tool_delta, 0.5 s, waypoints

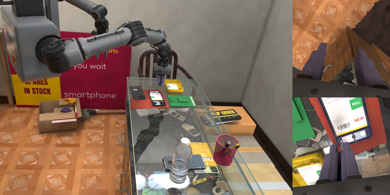R 146 699 1382, 0 100 0, -100 0 -1, 9. L -235 662 1649, 0 100 -1, 83 0 56, 50. Base. Camera 1723, 5 50 87, 100 -9 0

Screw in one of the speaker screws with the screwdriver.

R498498500500500371491 L500500500 B500500500
